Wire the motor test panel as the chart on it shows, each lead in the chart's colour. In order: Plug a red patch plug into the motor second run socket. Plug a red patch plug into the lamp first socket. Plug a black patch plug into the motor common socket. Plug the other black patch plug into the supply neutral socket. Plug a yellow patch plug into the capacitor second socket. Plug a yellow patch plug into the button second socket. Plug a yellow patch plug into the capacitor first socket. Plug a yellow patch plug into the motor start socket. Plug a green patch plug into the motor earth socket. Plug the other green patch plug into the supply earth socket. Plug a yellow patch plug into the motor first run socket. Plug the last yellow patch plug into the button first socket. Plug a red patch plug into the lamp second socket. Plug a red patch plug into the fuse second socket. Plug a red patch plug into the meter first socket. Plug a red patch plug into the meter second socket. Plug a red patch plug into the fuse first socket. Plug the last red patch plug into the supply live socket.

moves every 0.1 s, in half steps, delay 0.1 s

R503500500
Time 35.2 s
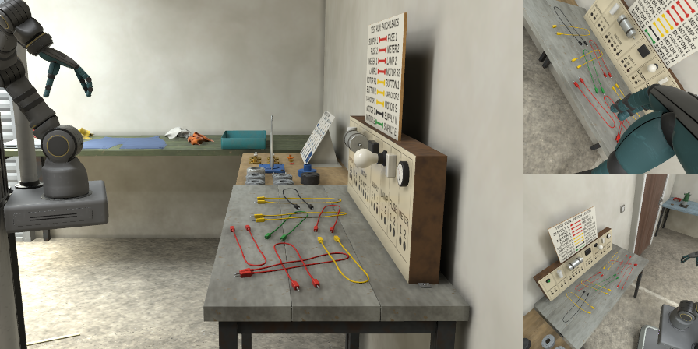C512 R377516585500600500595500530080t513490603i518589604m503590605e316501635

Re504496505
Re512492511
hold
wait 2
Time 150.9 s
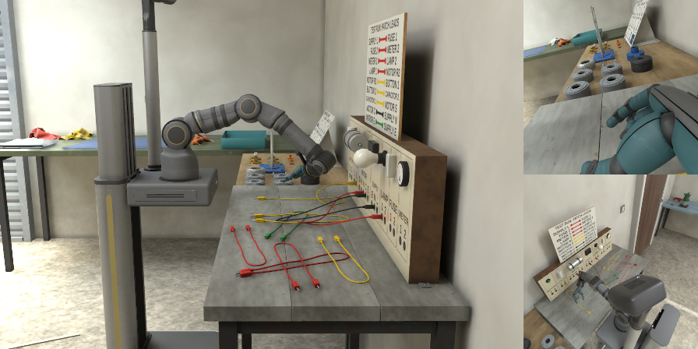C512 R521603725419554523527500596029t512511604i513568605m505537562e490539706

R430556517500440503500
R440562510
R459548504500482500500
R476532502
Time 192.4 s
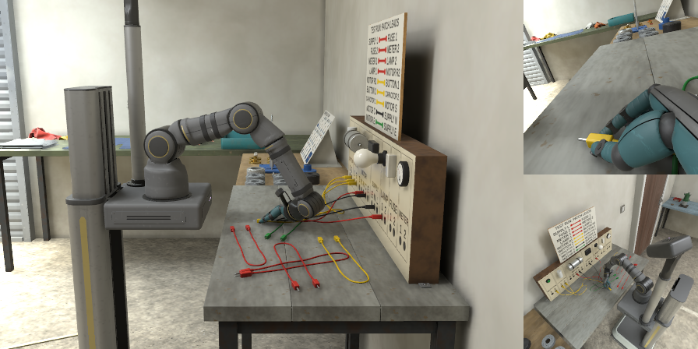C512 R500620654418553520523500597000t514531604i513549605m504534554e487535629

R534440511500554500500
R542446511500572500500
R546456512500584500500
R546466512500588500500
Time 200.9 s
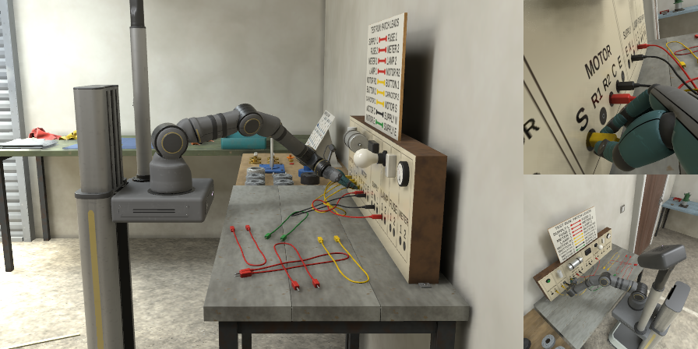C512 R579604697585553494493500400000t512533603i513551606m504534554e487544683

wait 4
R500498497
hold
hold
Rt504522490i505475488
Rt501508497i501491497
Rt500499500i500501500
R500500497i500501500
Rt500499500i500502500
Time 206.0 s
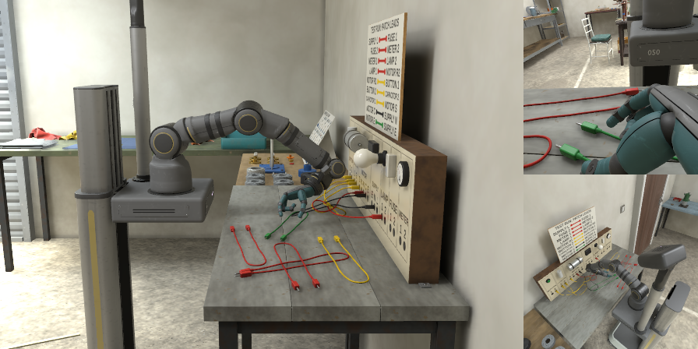C512 R519610625478564427404500529028t512511605i513568605m505537562e490541648

hold
R494512491
R498504496
hold
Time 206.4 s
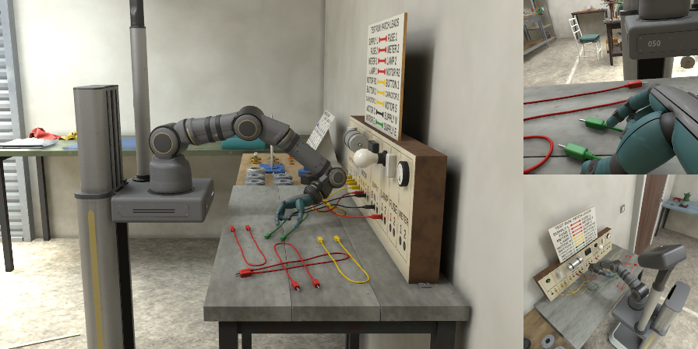C512 R517614622476564427405500532028t512511605i513568605m505537562e490543646

hold
hold
hold
hold
R502500501
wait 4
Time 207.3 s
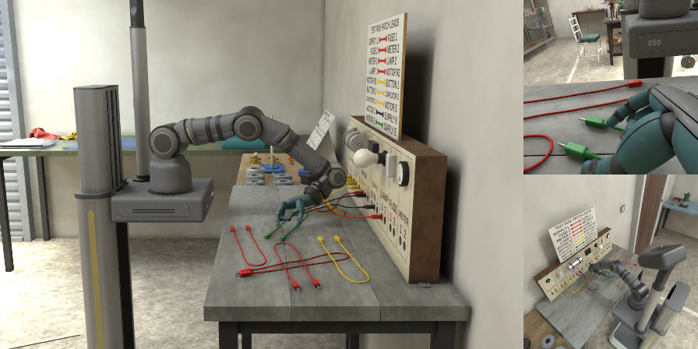C512 R518614622476564427405500532028t512511605i513568605m505537562e490543647

R495502486500502500500t500505500i500494501
R492506474i500490501
R487516460500504500500t500505500i500495500
R485526456500504500500t500505500i500495500
R486534462500504500500t500505500
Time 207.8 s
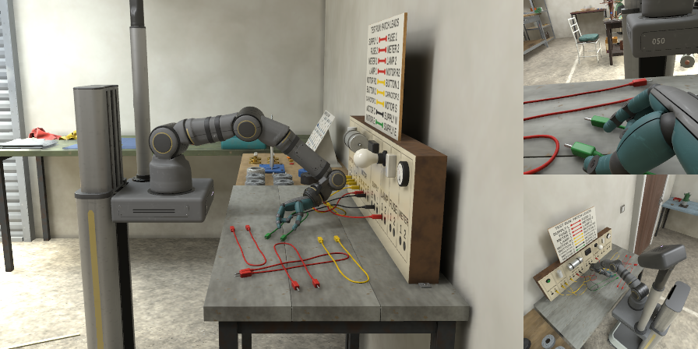C512 R516616618475564428406500533019t512517605i513560606m505537562e490544644

R489536472t500503499i500495499
R495530484t501513497i501486496m500500498
Rt500501500i500499500m499500500
Ri500504501m500500501
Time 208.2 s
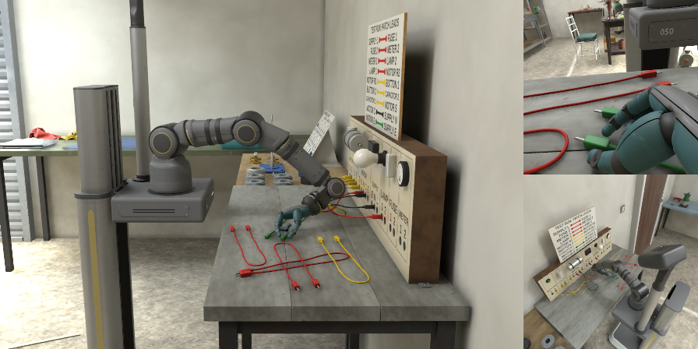C512 R515621615474564428406500534005t513526603i513551604m505536561e490547643

Rm500500501
hold
Rt498497500i499503500
Rt498502500i499499500
Rt499504500i500497500
hold
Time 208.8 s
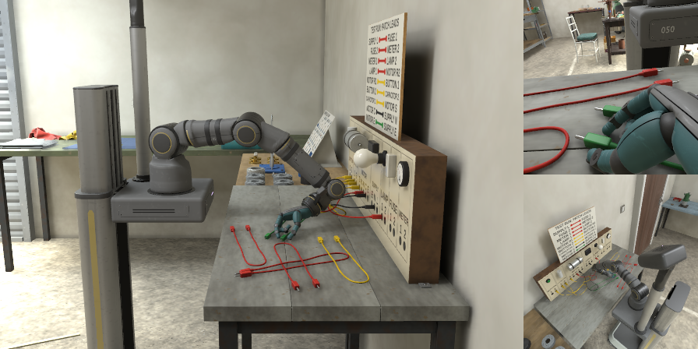C512 R515621615474564428406500534010t514524604i513556605m505536562e490547643

Rt499504500i500495500
Rt499504500
Rt499504500i500495500
Rt499505500i500494500
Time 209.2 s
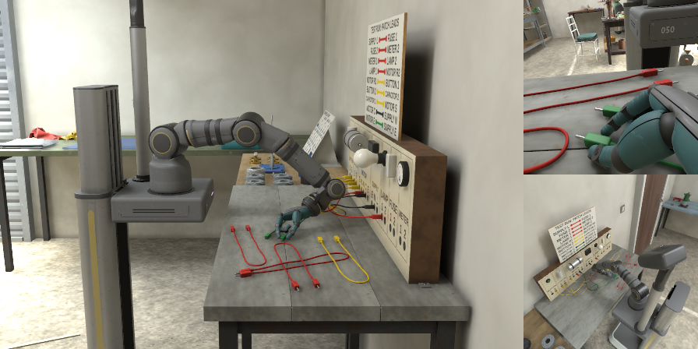C512 R515621615474564428406500534004t514528605i513552606m505536562e490547643

Rt499505500i500494500
Rt499505498i500493498
Rt501517493i503482492m500500498
Rt503528486i506472484m500500497
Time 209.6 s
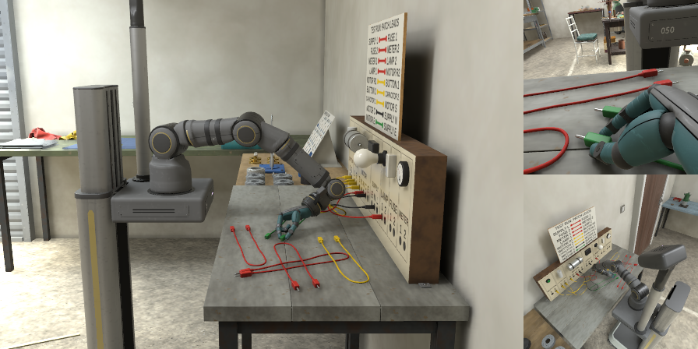C512 R515621615474564428406500534001t514530605i513549606m505537562e490547643

Rt503531483i506470482
Rm500500497
Ri506471483
Rt503530484m500500497
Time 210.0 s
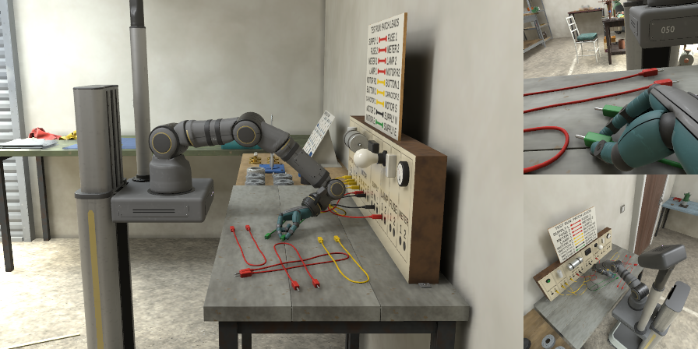C512 R515621615474564428406500534000t514531604i514548605m505537559e490547643

hold
hold
Rm499497497
hold
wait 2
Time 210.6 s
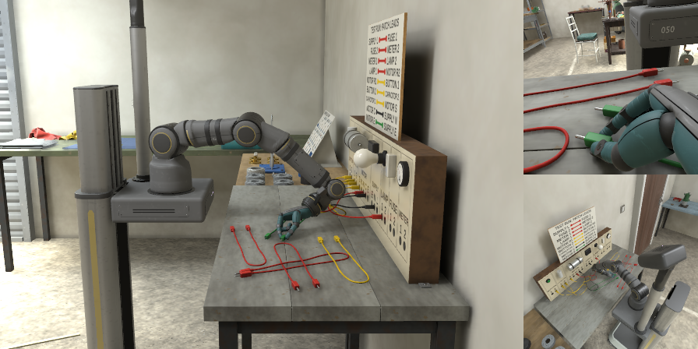C512 R515621615474564428406500534000t514530604i514548605m505534554e490547643

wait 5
R502478501
R507454508502496501500
R520426523500478503500
R536410539502458507500
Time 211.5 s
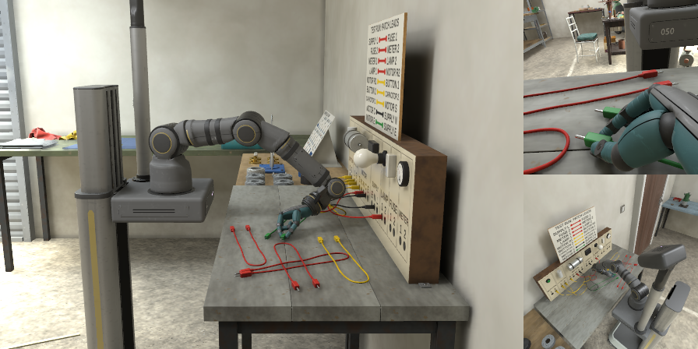C512 R515618615474564428406500533000t514531604i514548605m504534554e489543643

R551412556501438508500
R558424566502426511500
R561442568499420512500
R561454568498418513500
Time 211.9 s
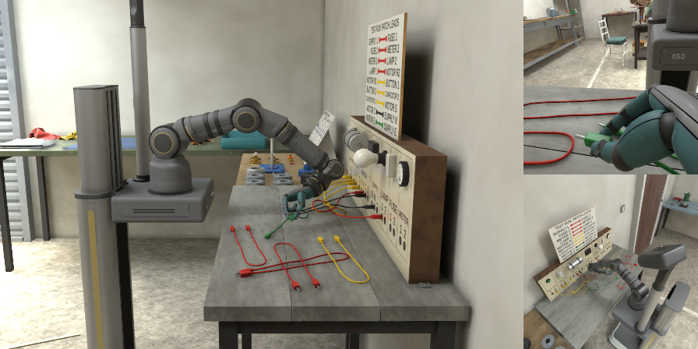C512 R522606621491564424401496509000t514531604i514548605m504534554e488536649

R559464564496416512500
R558470563496416512500
R556474562496416512500
R557478560494416511500
